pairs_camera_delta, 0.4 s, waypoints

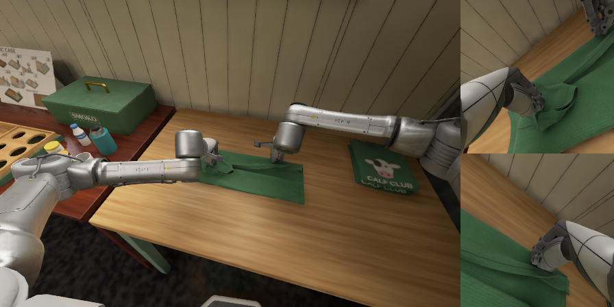R 178 22 759, 0 69 72, 25 -70 67, 0, tips 18 46 133, 25 55 135, 7 54 134, -11 56 132. L -71 36 743, 1 67 74, -25 72 -65, 0, tips 18 -46 134, 25 -55 135, 6 -56 134, -11 -56 132. Base. Head 7 46. Camera 592, 0 -69 -72

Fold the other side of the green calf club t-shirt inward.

R: position x=+0 y=+4 z=+5 rotation rx=+0.1 ry=+0.0 rz=+0.0 thumb thumb_x=+3 thumb_y=+27 thumb_z=-13 index index_x=-5 index_y=-19 index_z=-8 middle middle_x=-1 middle_y=-8 middle_z=-4 ring ring_x=+0 ring_y=-4 ring_z=+0 | L: position x=+0 y=+4 z=+4 thumb thumb_x=+1 thumb_y=-9 thumb_z=-2 index index_x=-2 index_y=+8 index_z=-2 middle middle_x=+0 middle_y=+1 middle_z=+0 ring ring_x=+0 ring_y=+4 ring_z=+0 | base forward=+0 left=+0 turn_left=+0.0
